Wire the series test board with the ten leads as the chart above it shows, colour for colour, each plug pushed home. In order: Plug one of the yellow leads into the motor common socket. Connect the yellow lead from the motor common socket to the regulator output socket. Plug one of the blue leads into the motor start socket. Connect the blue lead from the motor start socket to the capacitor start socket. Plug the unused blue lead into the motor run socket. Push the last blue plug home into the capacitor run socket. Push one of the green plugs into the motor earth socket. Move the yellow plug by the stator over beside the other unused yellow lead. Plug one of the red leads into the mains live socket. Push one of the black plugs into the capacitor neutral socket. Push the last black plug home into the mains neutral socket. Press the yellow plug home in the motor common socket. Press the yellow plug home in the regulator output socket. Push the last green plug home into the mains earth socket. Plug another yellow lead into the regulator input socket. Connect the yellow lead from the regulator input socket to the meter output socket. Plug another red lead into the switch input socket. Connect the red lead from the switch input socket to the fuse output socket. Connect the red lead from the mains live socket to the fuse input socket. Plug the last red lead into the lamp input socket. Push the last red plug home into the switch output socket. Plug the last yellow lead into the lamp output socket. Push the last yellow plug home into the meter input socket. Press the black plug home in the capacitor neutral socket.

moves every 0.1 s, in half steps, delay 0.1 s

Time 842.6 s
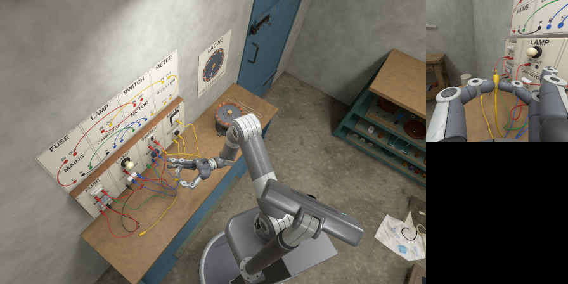C558 R482818391411498454454500589005t500484659i530602674m500512661r470595676e552723403

R486442514492516518500
R484442515492514518500
R484444515492514518500
R486444514495514519500
R486442514495514519500e519490499
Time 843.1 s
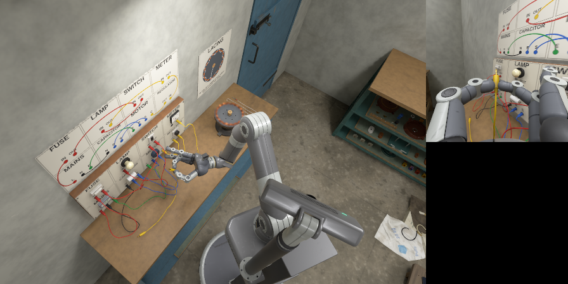C558 R478802396407480468467500595005t500484659i530602674m500512661r470595676e560719404

R485442512495514515500
R484444508496512512500
R485444506498510512500t500516489i500506496m500475483r500499501
R487446505497508510500t500517489
R487446505498508507500t500516489r500498500
